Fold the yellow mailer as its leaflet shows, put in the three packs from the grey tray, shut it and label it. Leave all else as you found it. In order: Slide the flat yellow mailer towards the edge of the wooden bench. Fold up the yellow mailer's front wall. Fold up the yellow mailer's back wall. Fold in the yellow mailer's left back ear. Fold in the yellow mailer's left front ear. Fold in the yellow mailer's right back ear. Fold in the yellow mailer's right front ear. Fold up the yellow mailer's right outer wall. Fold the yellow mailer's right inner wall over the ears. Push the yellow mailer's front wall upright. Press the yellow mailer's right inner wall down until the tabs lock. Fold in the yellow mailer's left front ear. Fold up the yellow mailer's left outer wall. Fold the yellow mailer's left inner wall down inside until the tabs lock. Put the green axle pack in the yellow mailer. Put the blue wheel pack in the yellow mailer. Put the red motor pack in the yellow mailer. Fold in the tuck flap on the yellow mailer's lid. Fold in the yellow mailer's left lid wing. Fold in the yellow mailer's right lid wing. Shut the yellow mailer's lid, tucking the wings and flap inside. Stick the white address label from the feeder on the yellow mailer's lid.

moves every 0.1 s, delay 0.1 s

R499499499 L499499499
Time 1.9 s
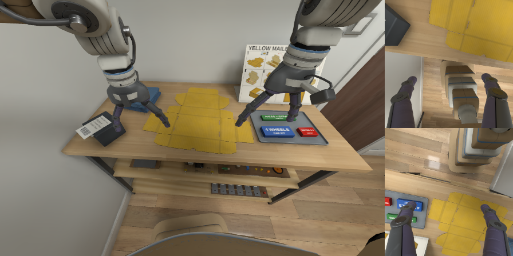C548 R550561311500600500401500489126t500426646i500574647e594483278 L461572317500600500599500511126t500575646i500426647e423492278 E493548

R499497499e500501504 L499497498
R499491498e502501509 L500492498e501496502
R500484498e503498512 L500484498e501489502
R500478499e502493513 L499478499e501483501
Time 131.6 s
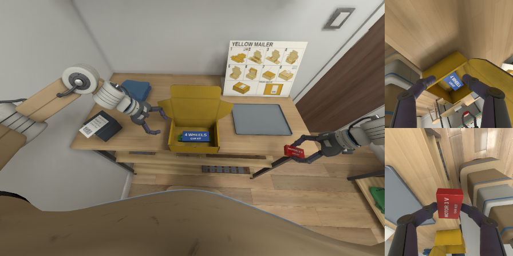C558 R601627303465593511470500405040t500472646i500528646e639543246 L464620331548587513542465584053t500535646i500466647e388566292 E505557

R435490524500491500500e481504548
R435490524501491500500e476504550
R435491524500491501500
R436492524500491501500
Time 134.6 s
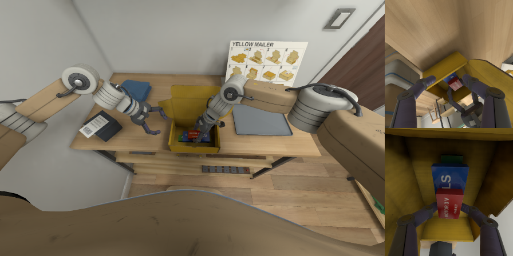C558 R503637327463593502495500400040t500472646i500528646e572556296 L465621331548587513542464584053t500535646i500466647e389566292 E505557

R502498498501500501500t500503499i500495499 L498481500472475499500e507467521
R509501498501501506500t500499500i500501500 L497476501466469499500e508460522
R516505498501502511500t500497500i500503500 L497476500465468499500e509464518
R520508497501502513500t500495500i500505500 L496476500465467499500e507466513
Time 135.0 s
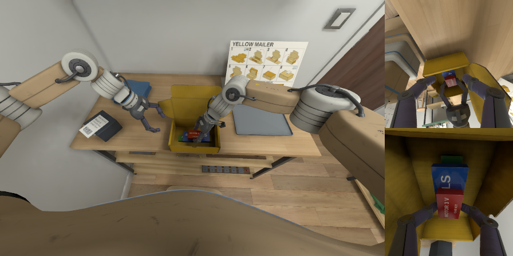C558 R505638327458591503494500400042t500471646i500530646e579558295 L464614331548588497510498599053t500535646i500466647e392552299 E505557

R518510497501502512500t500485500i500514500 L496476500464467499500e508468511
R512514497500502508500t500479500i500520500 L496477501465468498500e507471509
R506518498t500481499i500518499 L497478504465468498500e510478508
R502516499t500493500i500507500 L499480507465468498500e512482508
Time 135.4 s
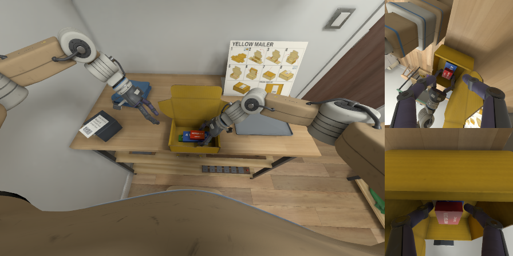C558 R510643327446584505491500400075t500454646i500545647e587565290 L462605331556580478467546582053t500535646i500466647e393540302 E505557

R500513498t500502500i500499500 L500481510465468498500e513484507
R501507498 L503482514465468498500e516490508
R501507498501500500500t500505500i500494501 L504483518465468498500e518497511
Rt500513500i500483500 L505484520464467498500e519504509
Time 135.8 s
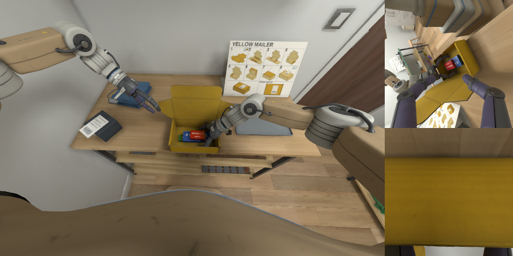C558 R510646327445584504491500400086t500449646i500551646e587566290 L462597337570565470441576528053t500535646i500466647e398536305 E505557

Rt500521499i500471498 L507485520466469498500e514507506
Rt500528497i500460494 L516486521469472499500e517508506
Rt500525497i500463494 L527488520474476499500e518511507
Rt500520497i500477496 L545491513484485499500e518512505
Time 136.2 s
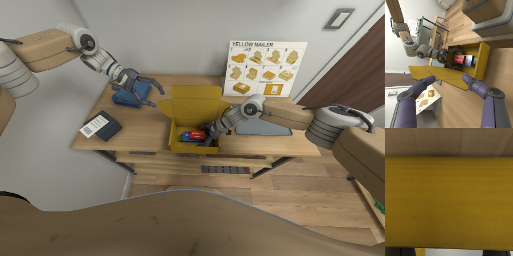C558 R510646328445583506491501400047t500463645i500527644e588566290 L467591346582551475443576467053t500535646i500466647e405539308 E505557

Rt500513499i500495501 L556496503495493499500e517516505
R502505493t500504502i500506504 L543499496508498500500
Rt500499502i500510504 L522500495518499499500
L507499496523499499500
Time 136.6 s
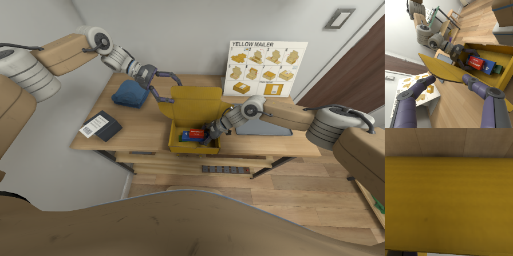C558 R510646327445583507491502400033t500471645i500520644e587566290 L484590348585550482447575460053t500535646i500466647e404546307 E505557

L504499496523499499500
L503500494522499499500
L502500493522499499500t500499500
L501500492522500499500
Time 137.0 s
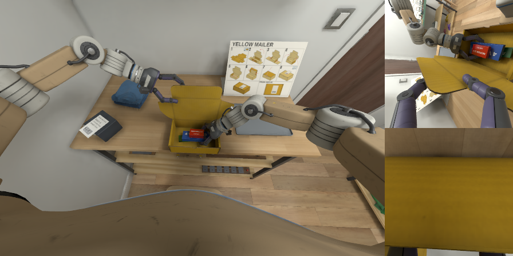C558 R510646328445583507491502400034t500471645i500522644e588566290 L486591347586551499449585485054t500535646i500465647e394553300 E505557

L501501492522501499500
L501503492522501499500
L502504493520501499500
L502504493520501499500
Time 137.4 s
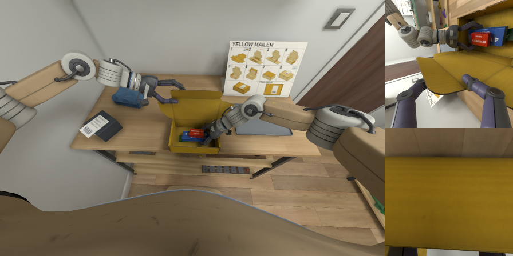C558 R510646328445583507491502400034t500471645i500522644e588566290 L486591345586549514450586509053t500534646i500465647e386558294 E505557

L502505493521502499500i500501500
L502509492524502499500t500502501i500502500
L502513492526502499500t500503501
L501516492523502500500t500505501
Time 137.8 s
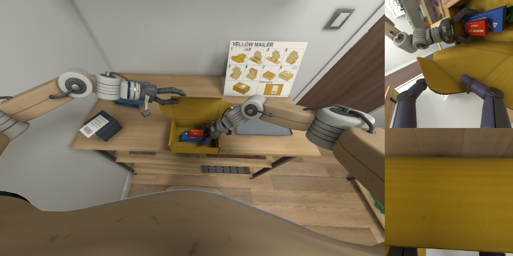C558 R510646328445583507491502400035t500471645i500522644e588566290 L486593342587541526452581534050t500531645i500465647e382563287 E505557

Rt500502501i500506502 L501518493518502500500i500502499
L501519496511501501500t500508502
L501518498505501501500t500509502
L501518499500501501500t500509502i500503500
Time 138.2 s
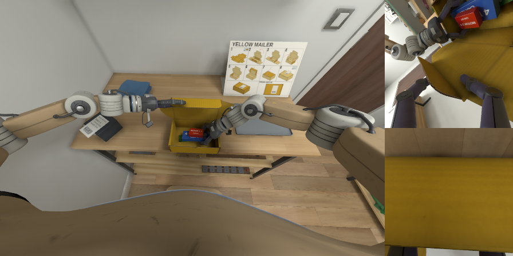C558 R510646328445583507491502400034t500471646i500522645e588566291 L486599341588535533453572551050t500531646i500464646e381567283 E505557

L501517500496500501500t500510501
L501516501493500501500t500510501
L501515502492500501500i500504500
L501510501495500501500t500508500
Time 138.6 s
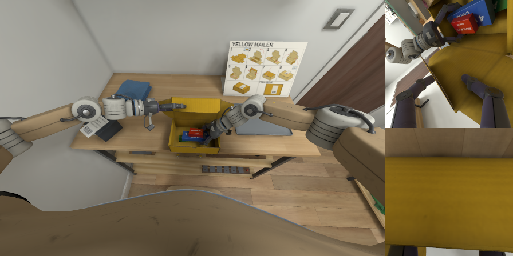C558 R510646328445583507491502400034t500471646i500522645e588566291 L486605341588536531453575547055t500535646i500463646e382569284 E505557

hold
Li500506500
hold
Lt500512500i500499500
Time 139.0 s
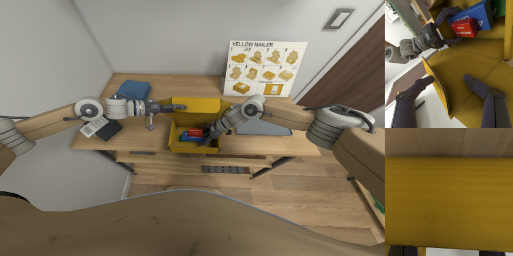C558 R510646328445583507491502400034t500471646i500522645e588566290 L486606341588537530453576544058t500538646i500463647e383569284 E505557

L500498499504500501500t500513500i500498500
L500493498507501501500t500512500i500497500
L500489498508501501500i500498500
L500488499507500501500i500503500
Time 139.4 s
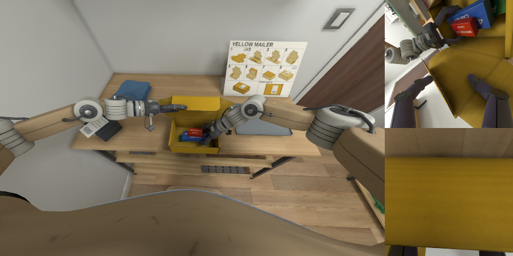C558 R510646328445583507491502400034t500471646i500522645e588566290 L486604340588536531453574549072t500548646i500459647e381569283 E505557

L500486499t500492500i500513499
L499483500t500482498i500526495
L493480499t500473496i500536490
L483477497501501500500t500501500i500490501
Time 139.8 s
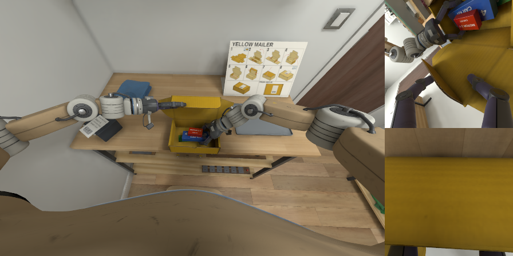C558 R510646328445583507491502400034t500472646i500523645e588566290 L486598341588535533452571552048t500537645i500472645e379566283 E505557

L467475497502502501500i500476503
L456476501505503502500i500467504
L458485520512508506500t500506500i500487500
L468497540520513510500t500502500i500499500
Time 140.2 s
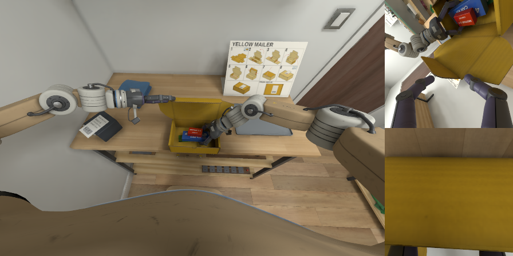C558 R510646328445583507491502400035t500471646i500523645e588566290 L471589341588535533452567557069t500542646i500456647e371557278 E505557

L480510547527517513500
L487520543531519515500
L493532533533520516500
L498541525532519516500
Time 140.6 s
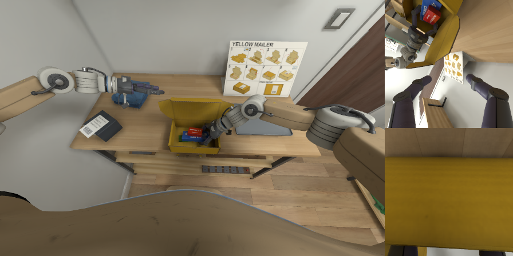C558 R510646328445583507491502400035t500472646i500523645e588566290 L463595359588539525462531587069t500543646i500457647e381555290 E505557

L504552513529517515500
L508555503525514513500
L507545493516508508500
L503528488
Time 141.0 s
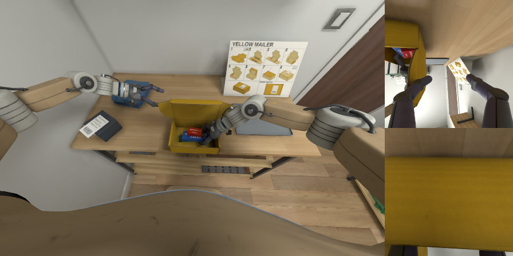C558 R510646328445583507491502400035t500472646i500523645e588566290 L465616363586547521482490598068t500543646i500458647e390560296 E505557

L501514489
hold
hold
Li500499499
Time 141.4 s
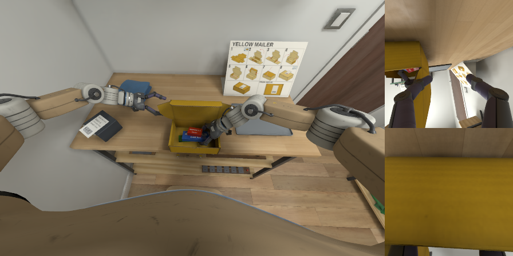C558 R510646328445583507491502400035t500472646i500523645e588566290 L465621361586547522482487598067t500543646i500459647e390562294 E505557

hold
L501498498
Li500498500
Li500497500
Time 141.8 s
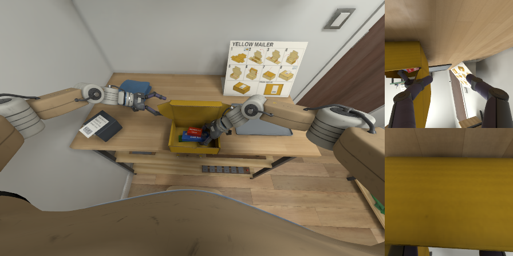C558 R510646328445583507491502400035t500472646i500523645e588566290 L465621361586547522482487598067t500543646i500460646e390562294 E505557

hold
L501499494499500500500t500495500i500505500
L500500487
L501501480498500501500t500495500e490498493
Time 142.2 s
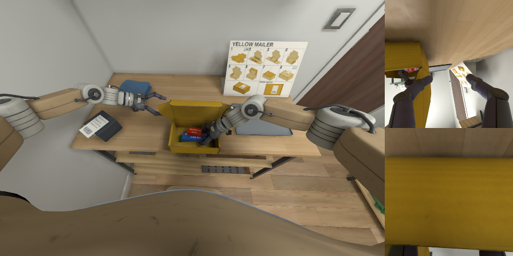C558 R510646328445583507491502400035t500472646i500523645e588566290 L465621359586547521483488598062t500541646i500462646e388562293 E505557

L503502477t500495500i500505500e489499491
L507499477500500500500t500495500i500504500e489501490
Rt500494501i500513502 L511494477501499500500t500495500i500504500
Ri500508502 L515486479t500495500i500504501
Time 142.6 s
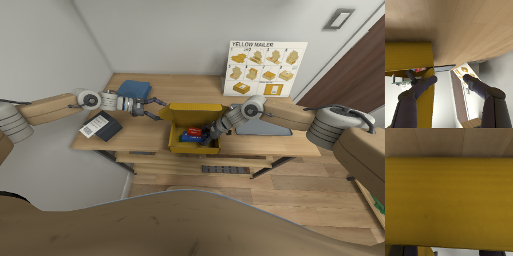C558 R510646328445583507491502400035t500472646i500523645e588566290 L466622351585548521482488598047t500535646i500472646e383562288 E505557

Rt500482500i500522502 L519478483500501500500t500495500i500503501
L521475489498503499500t500495500i500503501
L521475495496506499500t500495500i500504500
L520477498495508500500t500495500i500503501
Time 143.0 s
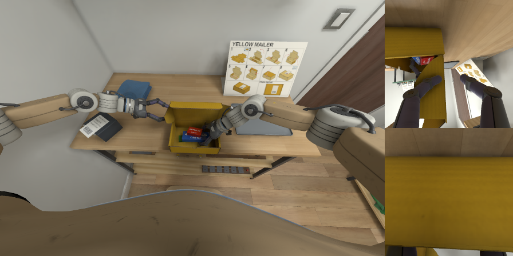C558 R510646327445583506491501400050t500461645i500528645e588566290 L473614345585548519484490598031t500529646i500482645e382559289 E505557

L519478499496509500500t500495500i500500502
L518480499496508499500t500495500i500498503
L517483500496507499500t500495500i500497504
L515487500t500495500i500496504
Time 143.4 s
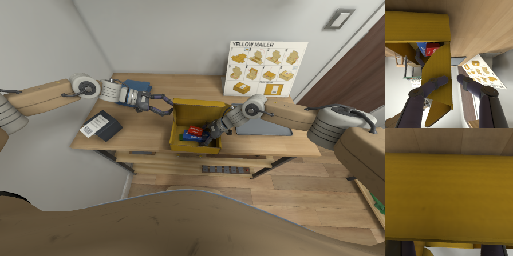C558 R511646328445583506490501400058t500456645i500531644e589566290 L478607345587549506495496600015t500523646i500491643e387555295 E505557

L511492500499502500500t500499500i500500503
L507497500t500498499i500499500
R500506496 L506498500t500494498i500507497
L505499501i500506497
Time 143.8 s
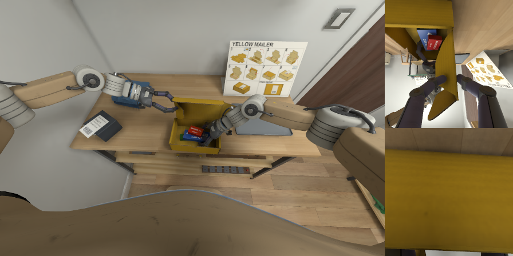C558 R511646328445583506491501400059t500456645i500531644e588566290 L482605345587549503498498600017t500522646i500488646e389554297 E505557

L505499501t500494498
L504499501t500494498i500508497
L503499501t500494498i500509496
Lt500494498i500510496
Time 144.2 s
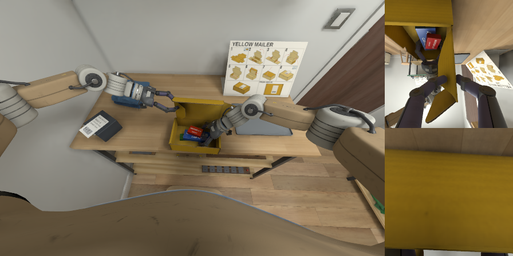C558 R511646328445583506491501400059t500456645i500531644e588566290 L483605346587549503498498600012t500518645i500490645e390555298 E505557

Lt500493498i500511496
Lt500493498i500511496
Lt500492498i500511496
Lt500491497i500512495
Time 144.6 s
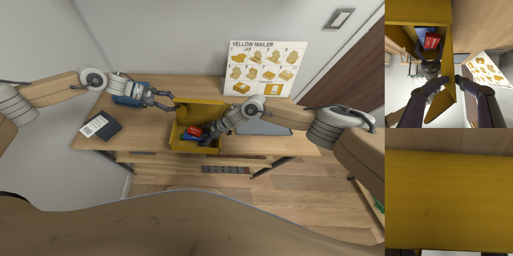C558 R511646328445583506491501400059t500456645i500531644e588566290 L483605346587549503498498600005t500516644i500494644e390555298 E505557

Lt500490497i500513494
Lt500490496i500514493
Lt500489496i500515492
Lt500489496i500516492
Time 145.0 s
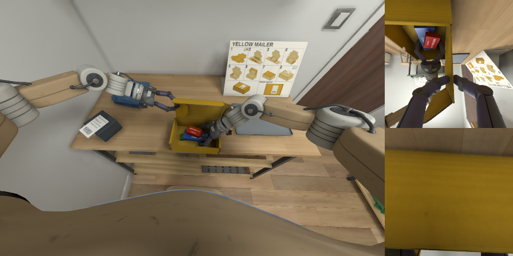C558 R510646328445583506491501400059t500456645i500531644e588566290 L483605346587549503498498600001t500513644i500496644e390555298 E505557

Lt500492497i500512494
Ri500515502 Lt500498499i500504498
Rt500496500i500516502 L501498497t500502500i500499500
Rt500495500i500517502 L501498496t500504500i500497500
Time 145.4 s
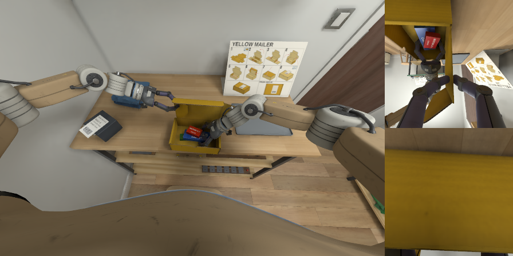C558 R511646328445583506491501400059t500456645i500531644e588566290 L483605346587549503498498600002t500513644i500495644e390555298 E505557

Ri500519502 L499498496t500505500i500495500
Rt500494501i500522502 L493498500502499500500t500518500i500476501
Rt500494501i500524502 L485498504504496500500t500533500i500459500
Rt500494501i500526502 L475497502507490499500t500543499i500444497
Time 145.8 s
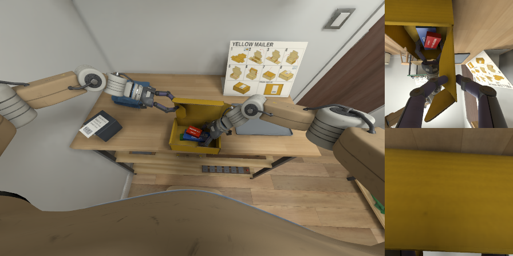C558 R510646328445583506491501400065t500454646i500535645e587566290 L481604346587549505497496600027t500526645i500482645e387555296 E505557

Rt500495500i500527501 L470497498509486499500t500524500i500461498
R501503496t500495500i500527500 L469497501506489500500t500508500i500485500
R501500495i500528499 L472498505t500497501i500503502
R501498496t500498500i500524498 L472499495499499503500
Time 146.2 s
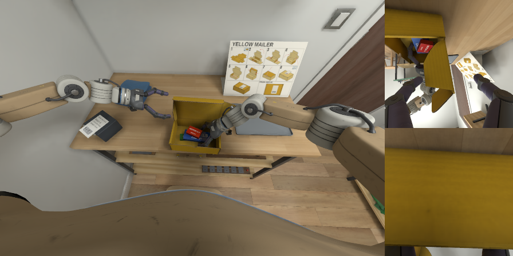C558 R511646327445583505491500400086t500448646i500551647e588566291 L469604347585548522482487598100t500557645i500440645e378555287 E505557

R501496498t500505500i500505500 L471501476496499506500
R500495498t500518499i500473501 L476502459493499510500
Rt500530496i500449495 L486504450491499513500i500501500
Rt500536491i500438485 L492505447490499515500
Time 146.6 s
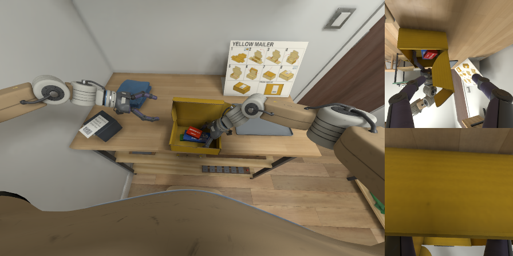C558 R511645326446584505491500400076t500458646i500551647e588565290 L458605337580557520481492598093t500555646i500445647e369549277 E505557

Rt500525493i500458486 L493506450490499515500e493486493
Ri500470490e497496503 L496504468493500510500
Rt500515496i500481495 L499501487
Rt500508498i500491498
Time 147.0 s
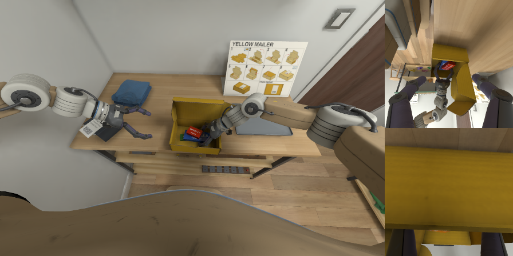C558 R510645327446584505491500400049t500467645i500532646e588564291 L455608321569571514480499598092t500555646i500446646e367545275 E505557

Rt500501500i500502501
Rt500494501i500511501
hold
Ri500507500
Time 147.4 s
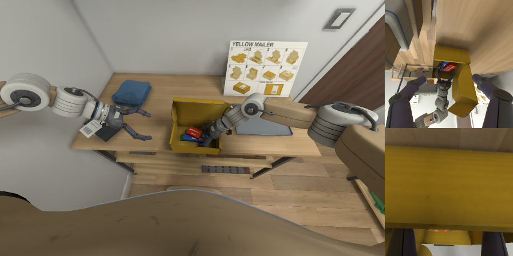C558 R510645327446584505491500400058t500464646i500538647e588564291 L455608321569571514481500598092t500555646i500446646e367545275 E505557

Rt500490500i500506500
Rt500489500i500506500
Rt500491500
hold
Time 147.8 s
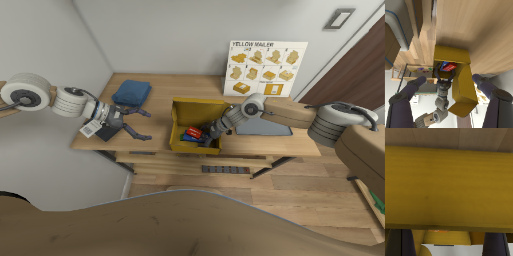C558 R510645327446584505491500400077t500453646i500546647e588564291 L455608321569571514481500598092t500555646i500446646e367545275 E505557

hold
hold
L502499498
hold
hold
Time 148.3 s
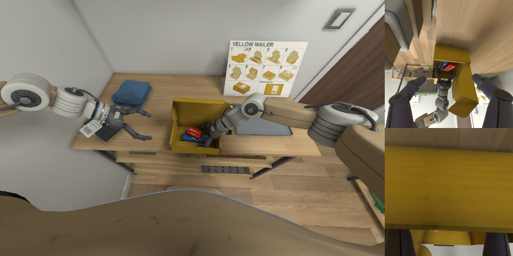C558 R510645327446584505491500400080t500451646i500548647e588564291 L455608321569571513481500598092t500555646i500446646e367546275 E505557

hold
R512474497500503501500t500506500i500495500
R523451496500505502500
R536442493501505506500
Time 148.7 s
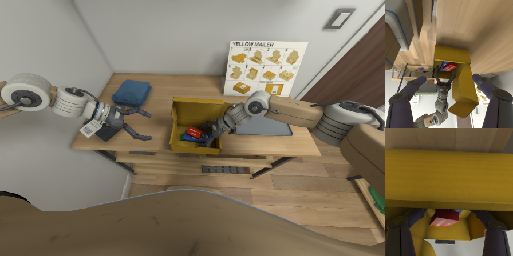C558 R515636326445583507488500401074t500455646i500545647e596561290 L456608321569571513481500598092t500555646i500446646e367546275 E505557

R544449491501504509500i500495500 L504500497499499502500
R553460491501503510500t500513498i500479497 L517507490498496507500
R559470495501503510500t500505499i500491499 L532514483496493513500
R565481497501504510500t500498500i500503500 L541518480495491516500
